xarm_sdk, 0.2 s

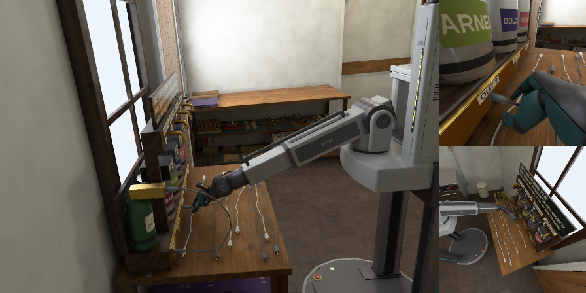R 791 -62 40, 62 4 -79, 8 -100 1, 14, tips 15 24 122, 15 70 123, 6 37 87, -9 31 78, -18 32 70. Base. Camera 620 1231 798, 2 -94 -34, -100 1 -8
arm.set_servo_cartesian([790.7, -61.8, 40.2, 179.6, -38.2, 4.7])
arm.set_gripper_position(131)
arm.move_thumb(15.0, 24.2, 121.7)
arm.move_index(15.0, 70.3, 123.0)
arm.move_middle(6.1, 36.7, 86.6)
arm.move_ring(-8.7, 31.3, 78.5)
arm.move_little(-18.0, 32.1, 70.0)
base.move(0.0, 0.0, 0.0)

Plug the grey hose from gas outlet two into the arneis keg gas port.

arm.set_servo_cartesian([781.9, -61.7, 45.2, 179.6, -38.2, 4.7])
arm.set_gripper_position(129)
arm.move_thumb(14.9, 24.0, 121.5)
arm.move_index(14.9, 70.2, 122.9)
arm.move_middle(6.0, 36.7, 86.7)
arm.move_ring(-8.7, 31.1, 77.9)
arm.move_little(-17.4, 32.6, 70.5)
base.move(0.2, 0.1, 0.0)
